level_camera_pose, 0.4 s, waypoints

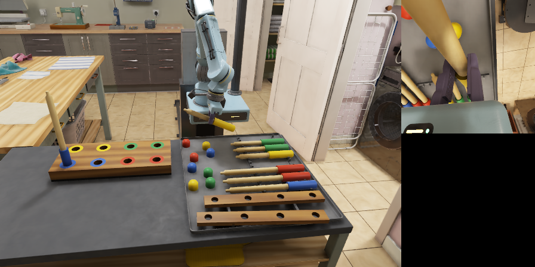R 45 489 989, -18 98 -2, -12 -1 99, 18. Base. Camera 1478, 1 49 87, 100 -1 0
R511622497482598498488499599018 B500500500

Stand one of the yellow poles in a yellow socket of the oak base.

R476614490452587495488500599001
